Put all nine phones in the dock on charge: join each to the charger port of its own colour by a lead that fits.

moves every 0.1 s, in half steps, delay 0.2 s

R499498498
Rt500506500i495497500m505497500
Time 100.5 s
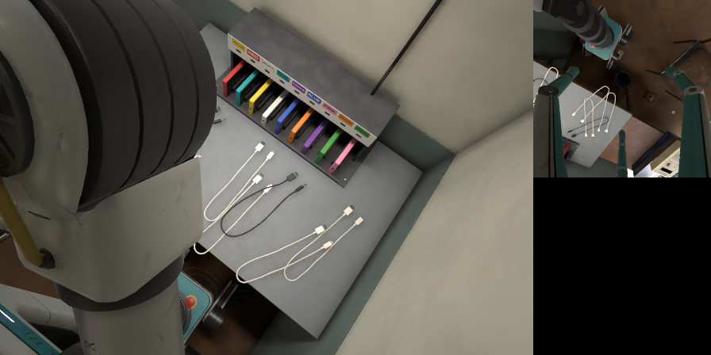C571 R401650285500600500418500557175t500404700i583548700m417548700e481540277

R498496499t500512500i490494500m510494500
R498496499t500512500i490494500m510494500
R498496499t500511500i491495500m509495500
Rt500511500i490495500m510495500
Rt500511500i491495500m509495500
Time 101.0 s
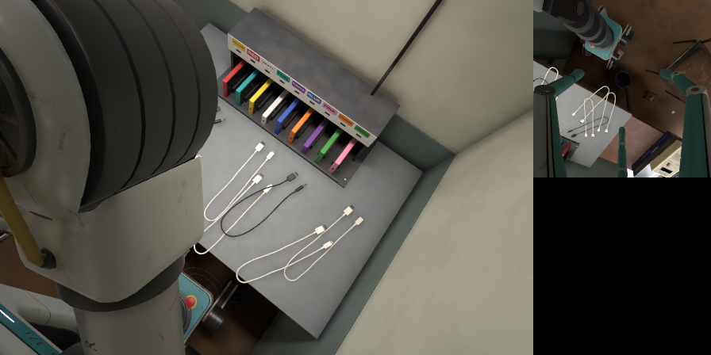C571 R401649285500600500418500557154t500417700i572542700m428542700e481540277

Rt500511500i491495500m509495500
Rt500511500i491494500m509494500
Rt500511500i491494500m509494500
Rt500511500i490494500m510494500
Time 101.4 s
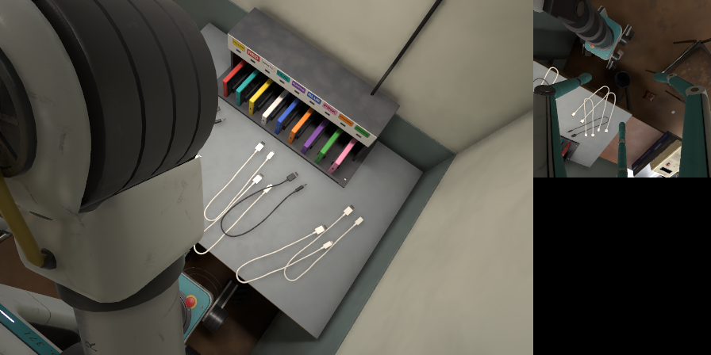C571 R401649285500600500418500557126t500432700i560535700m440535700e481540277

Rt500511500i490495500m510495500
R497498497t500511500i490495500m510495500
Rt500512500i490494500m510494500
Rt500512500i490494500m510494500
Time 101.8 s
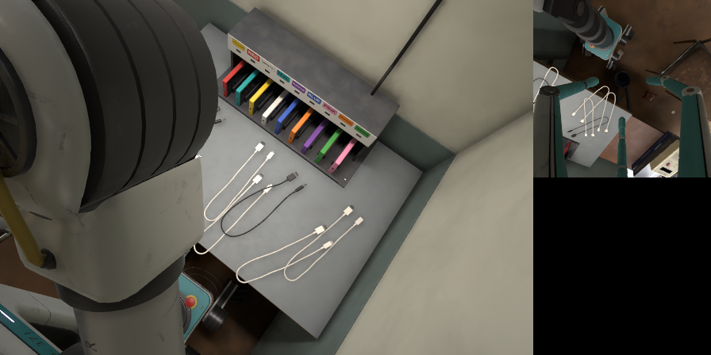C571 R401649285500600500418500557096t500447700i548528700m452528700e481540277

Rt500512500i490494500m510494500
Rt500512500i489494500m511494500
Rt500512500i489494500m511494500
Rt500513500i489494500m511494500
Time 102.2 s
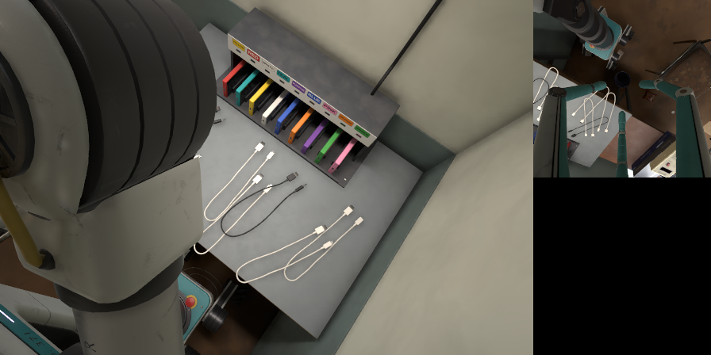C571 R400649285500600500418500557066t500463700i535520700m465520700e481540277

Rt500513500i489494500m511494500
Rt500506500i489493500m511493500
Rt500506500i495497500m505497500
Ri495497500m505497500
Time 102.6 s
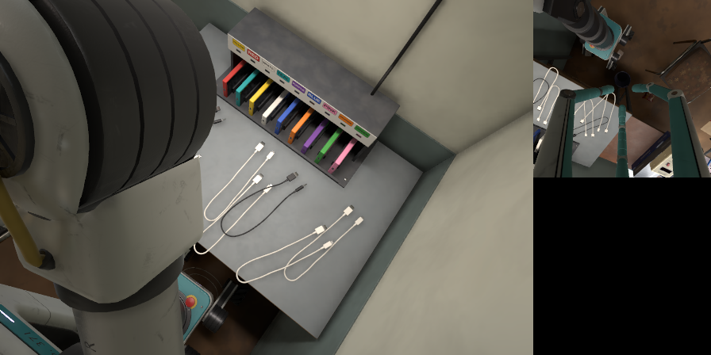C571 R400649285500600500418500557037t500478700i523513700m477513700e481540277

R499494498t500508498i493496497m507496497e508512514
R499482498t500516494i480489492m520489492e521530536
R499464498t500499500i500500501m500500501e528540552
R498446499i506504503m494504503e529540556
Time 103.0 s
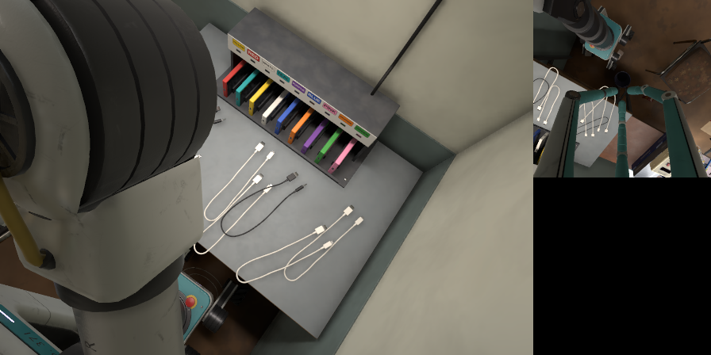C571 R400649285500600500418500557019t500485699i514508699m486508699e482540277

R498432499e525532551
R498430499e518518541
R498434499i501500500m499500500e513506531
R498442499e507496525
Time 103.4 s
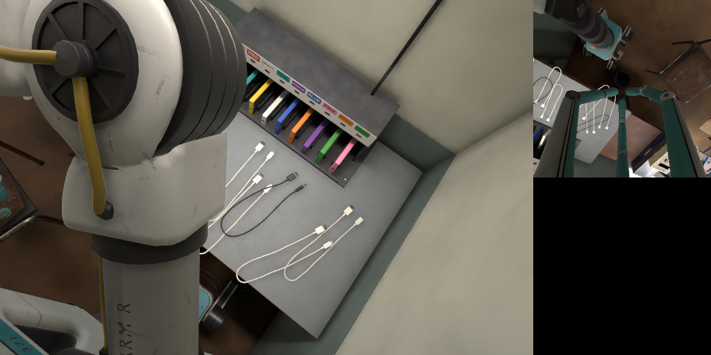C571 R400640284500600500418500557019t500484699i513508699m487508699e487546286

R498442499e507494523
R499440498e504494522
R499446498e504498522
R499460498e502506522
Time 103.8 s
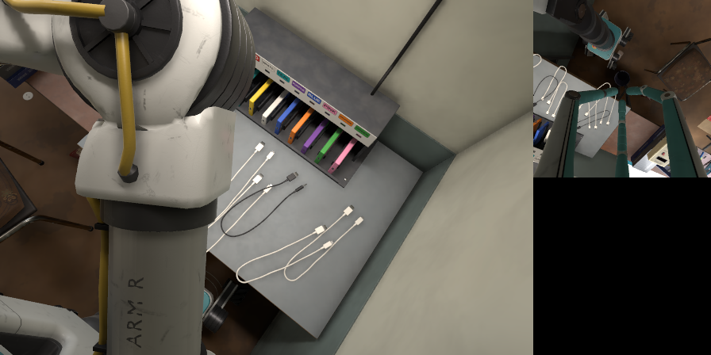C571 R400631285500600500418500557019t500484699i514508699m486508699e489545290

Re499514517
hold
hold
hold
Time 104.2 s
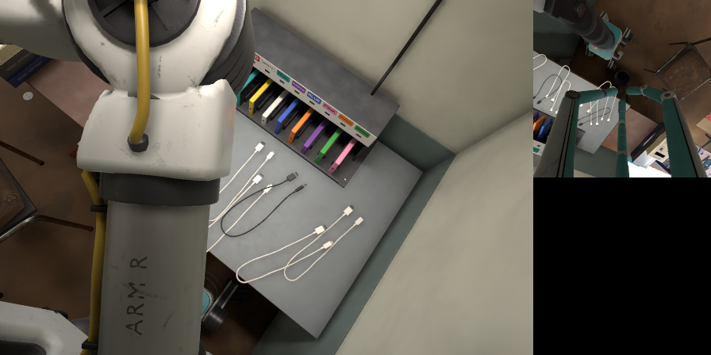C571 R400625285500600500418500557019t500484699i514508699m486508699e489546293

hold
hold
B499501498
B495506488
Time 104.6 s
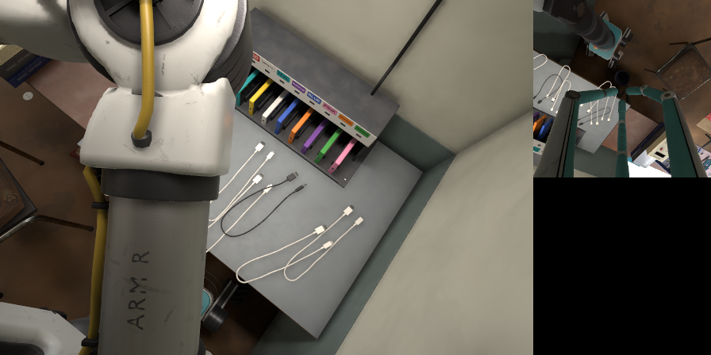C571 R400625284500600500418500557019t500484699i514508699m486508699e489547293

R498498499 B489514472
B482522456
B477528444
B475533436
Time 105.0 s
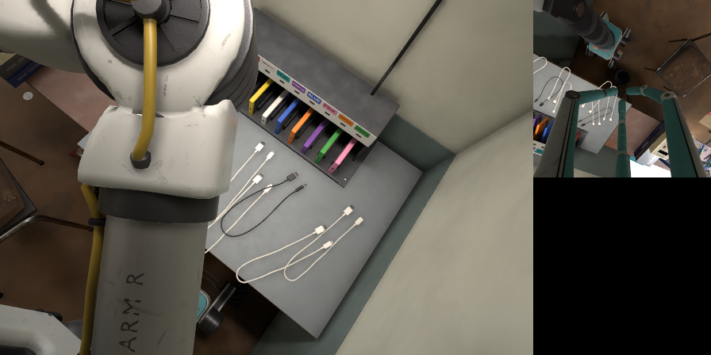C571 R400624286499600500422499562019t500484699i514508699m486508699e488547291

B474534432
B474533432
B475530438
B479525447
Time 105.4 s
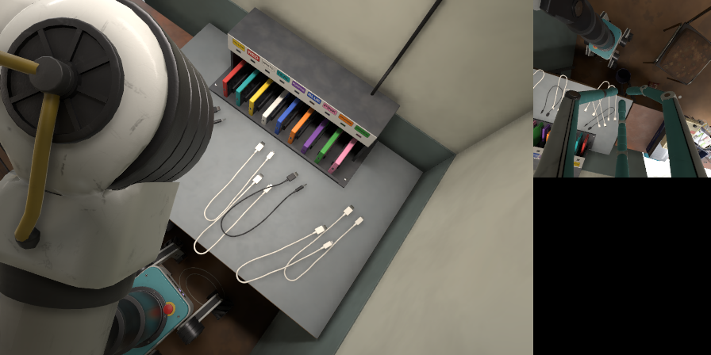C571 R392625293500600500437500578019t500484699i514508699m486508699e479547277

B485519460
B491511476
B495503494
B488497511
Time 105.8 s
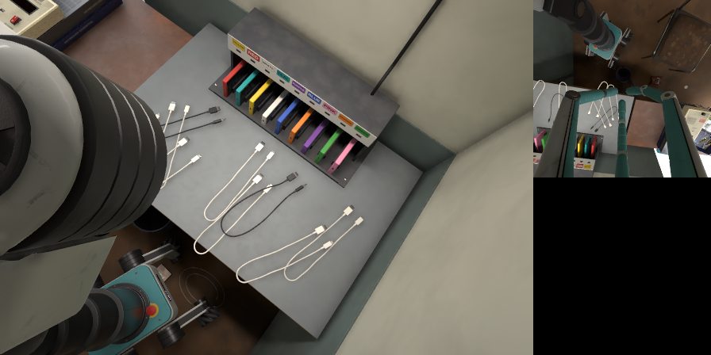C571 R389625298500600500447500585019t500484699i514508699m486508699e474547270

B474493528
B460490541
B453489548
B452489547
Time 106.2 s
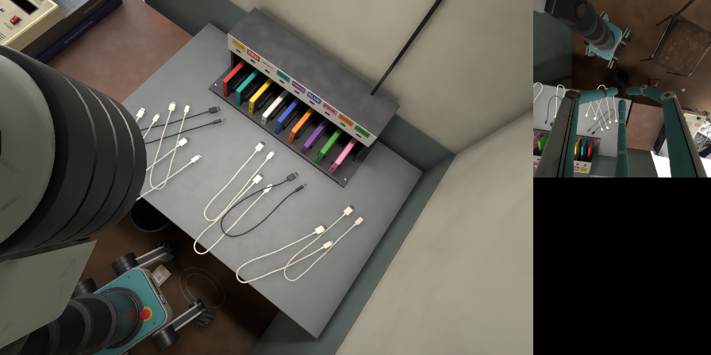C571 R378625289499600500441500581019t500484699i514508699m486508699e464547267

B459491540
B472494528
B488498514
B502502510
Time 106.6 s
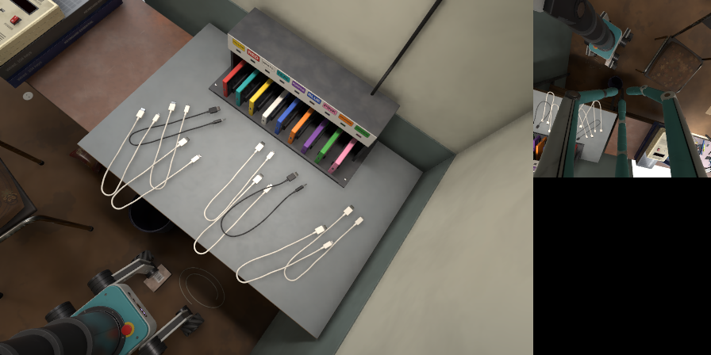C571 R359625273500600500433500574019t500484699i514508699m486508699e449547263

B512509520
B519516536
B525522550
B529526560
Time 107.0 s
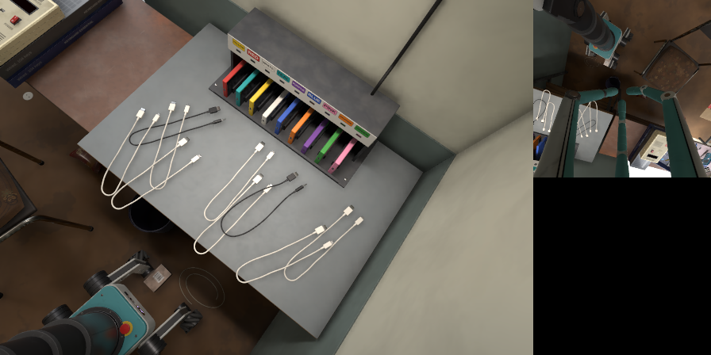C571 R356624275499600500427499569019t500484699i514508699m486508699e443547272

B531529567
B533530571
B533529570
B531527566
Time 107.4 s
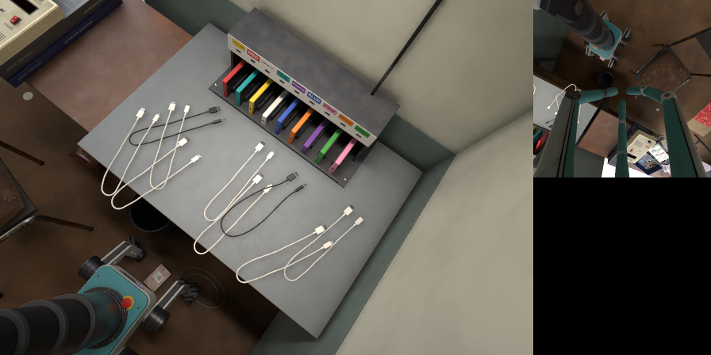C571 R342625288500600500415500553019t500484699i514508699m486508699e429547301

B527524559
B522520548
B516514534
B509508519
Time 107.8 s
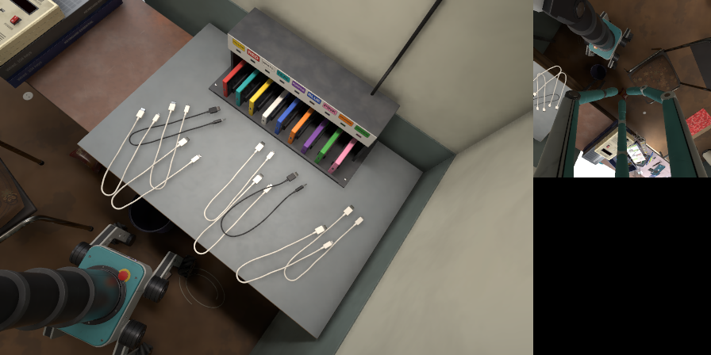C571 R329625296500600500407500537019t500484699i514508699m486508699e414547325

hold
hold
hold
hold
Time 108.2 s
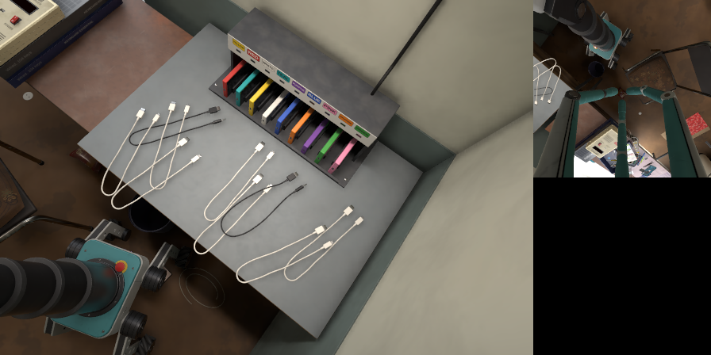C571 R327625297500600500406500534019t500484699i514508699m486508699e410547329

hold
hold
hold
hold
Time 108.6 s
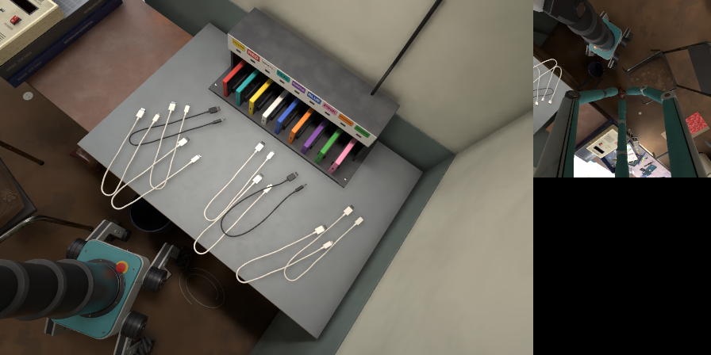C571 R327625297500600500406500534019t500484699i514508699m486508699e410547329

hold
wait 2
R499498498499502502500
R498498499495506506500
R498498499490512509500
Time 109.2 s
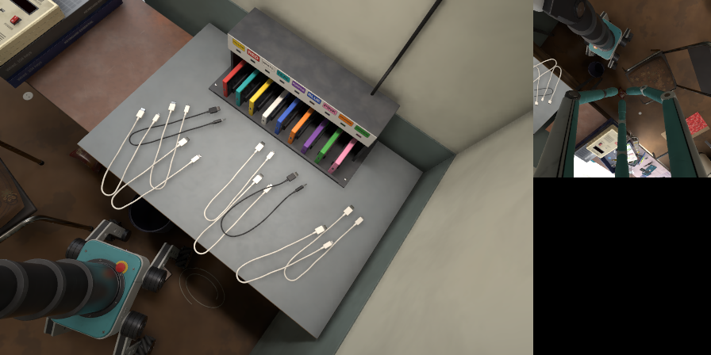C571 R327625297500600500406500534019t500484699i514508699m486508699e410547329

R496496499485518513500
R496494501480524518500
R496494501475530522500
R497492503470536526500
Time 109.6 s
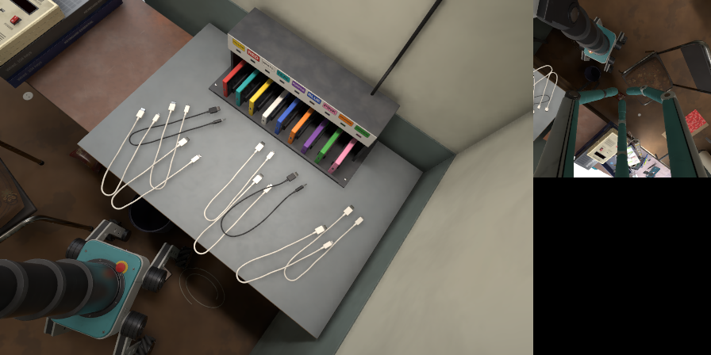C571 R326624297493600493409496542019t500484699i514508699m486508699e415551331

R497492505465544529500
R497490509460550533500
R500490513451556533500
R503488516446560535500
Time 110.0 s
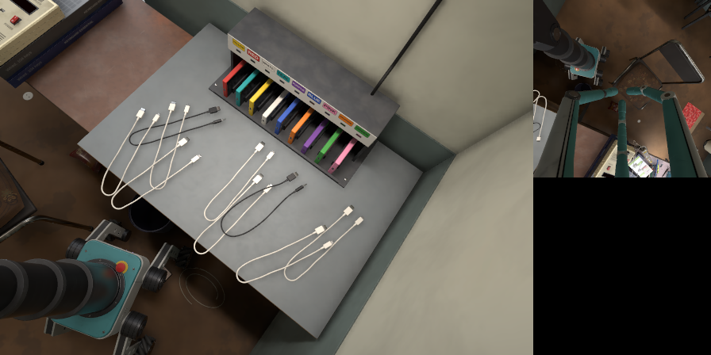C571 R324623297477596481420492559019t500484699i514508699m486508699e424558333

R506490521437566535500e632622488
R510492526433570534500
R516494533426574532500
R522498539419578530500
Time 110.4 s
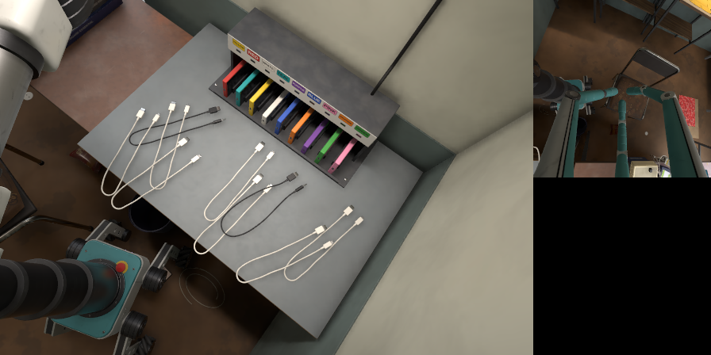C571 R323620299447578466449503586019t500484699i514508699m486508699e448579332

R530506545412580528500
R540516551408582527500
R551528554403582524500
R562540555400582523500
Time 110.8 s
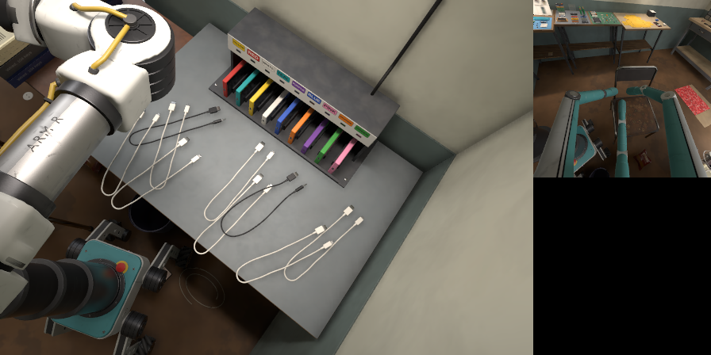C571 R326618306420550465486540591019t500484699i514508699m486508699e469602321

R572554552396582522500
R579568550395582520500
R590582542393580519500
R598594534394578516500
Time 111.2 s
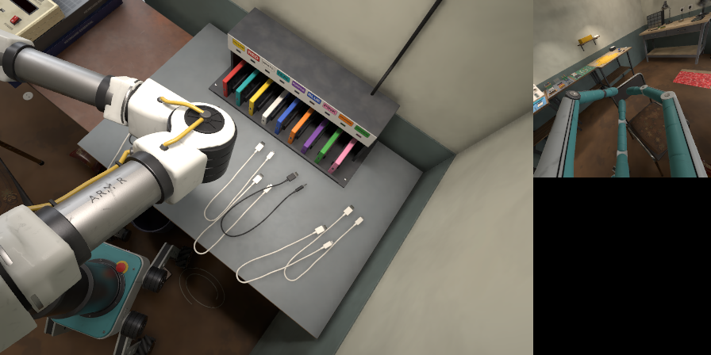C571 R336624316404523486512582555019t500484699i514508699m486508699e488623297

R606604521394576515500e579548300
R611614509398576513500
R615618493401574510500
R617622478405572509500
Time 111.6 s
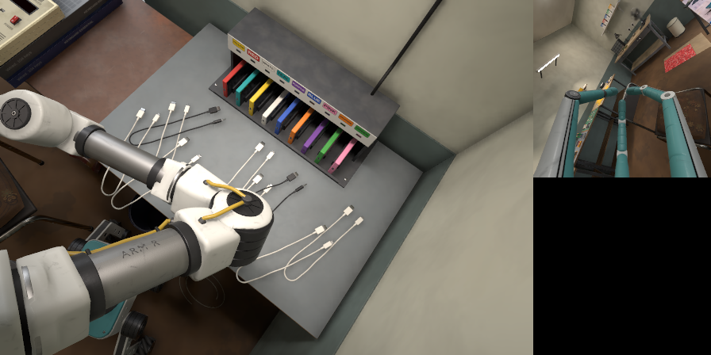C571 R353639323403514518513599494019t500484699i514508699m486508699e501632267

R616620464409568508500
R615618452414564506500
R612610442422562504500
R607602433427558501500
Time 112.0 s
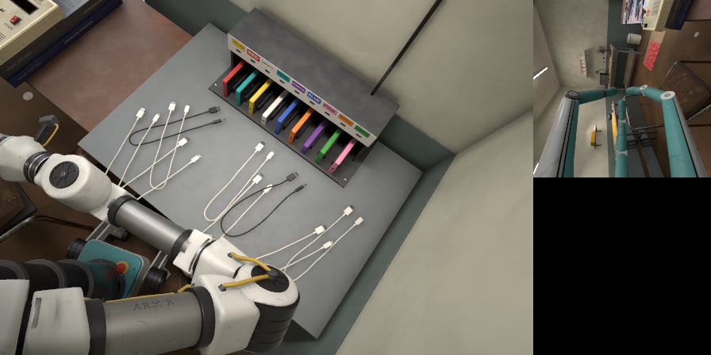C571 R373659320413525544495583444019t500484699i514508699m486508699e508628240

R602592428433554499500e525426393
R593580427441548497500e522422412
R583568428447544497500e518426426
R573556430455538496500e511432438
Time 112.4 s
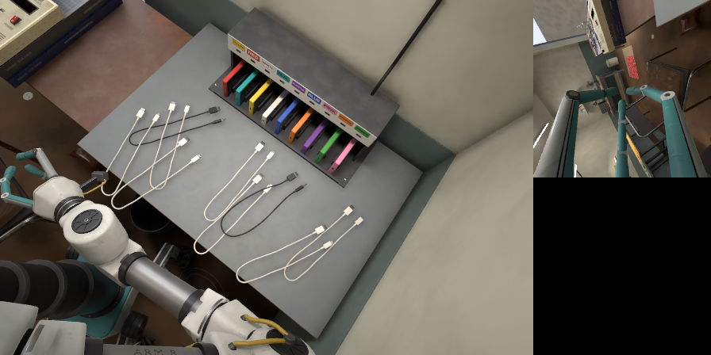C571 R391676310428543555474556422019t500484699i514508699m486508699e512618222

R563546438462534497500
R551536447470528496500
R540526459476522497500
R526516469482514497500
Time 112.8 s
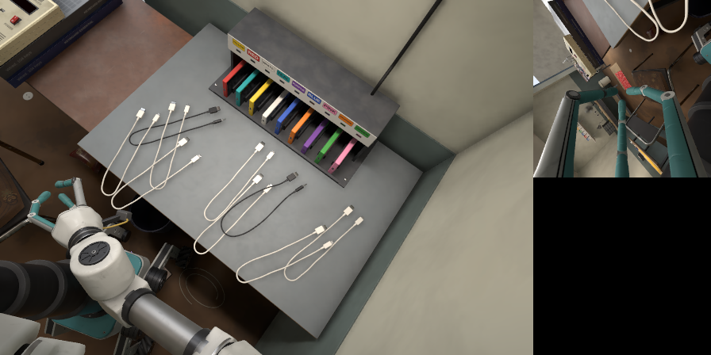C571 R403686299440556557458538418019t500484699i514508699m486508699e514608213

R515508481489508497500
R506504492
hold
hold
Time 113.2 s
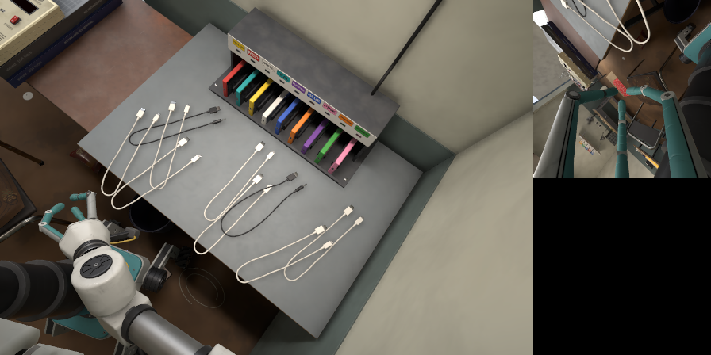C571 R407688295444561556453532418019t500484699i514508699m486508699e514605211

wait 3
R493496504
R491496505
R491496505
R493496504
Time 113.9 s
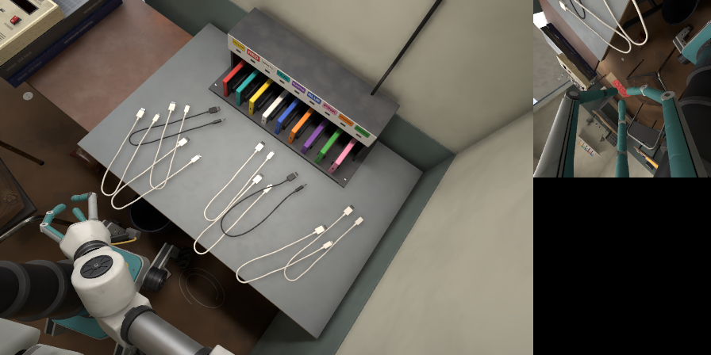C571 R407689295444562556453532418019t500484699i514508699m486508699e514604211

hold
hold
hold
R497498503500502500500
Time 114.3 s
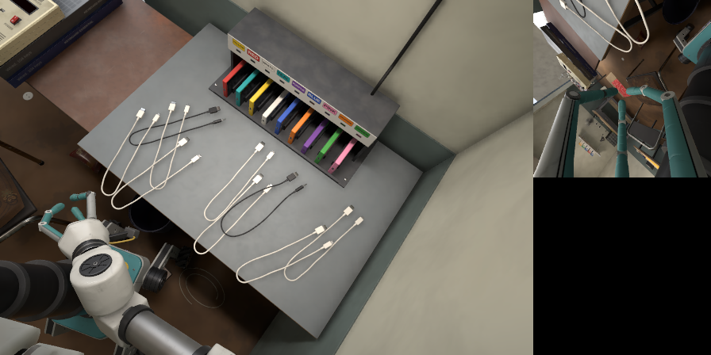C571 R407688295444562556453532418019t500484699i514508699m486508699e514605212

R497498511501504502500
R497498524499510504500
R498496542498518509500
R499494561497526511500
R502492579499534517500
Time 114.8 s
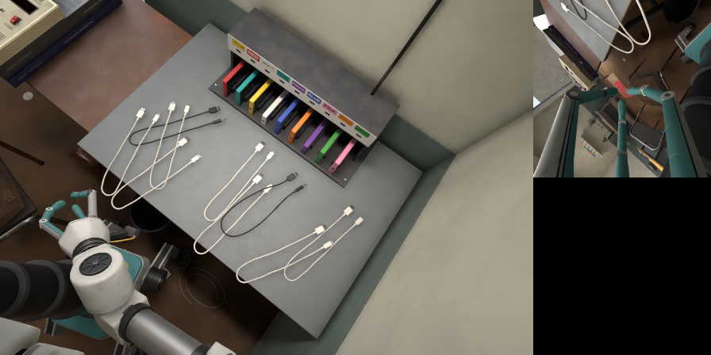C571 R407688297445561557450531419019t500484699i514508699m486508699e514606212

R505488596498544521500e487554519
R510484612498552530500e480564523
R513474628498560536500e472576527
R520468638500568544500e465584529
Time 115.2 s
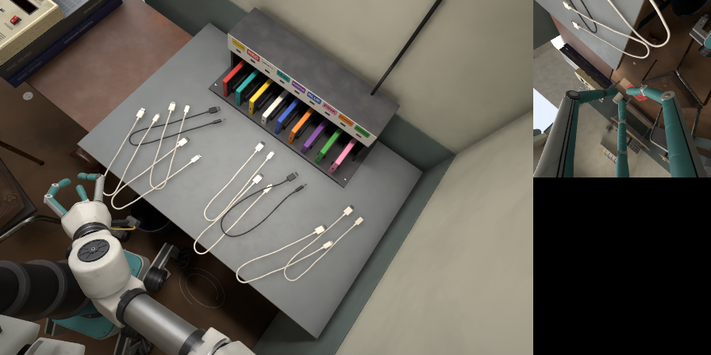C571 R409687313453556568430523433019t500484699i514508699m486508699e511616215

R526458647501574554500e457590531
R536448652504580563500e450594536
R545440654507584573500e440598538
R557434650509588581500e431600541
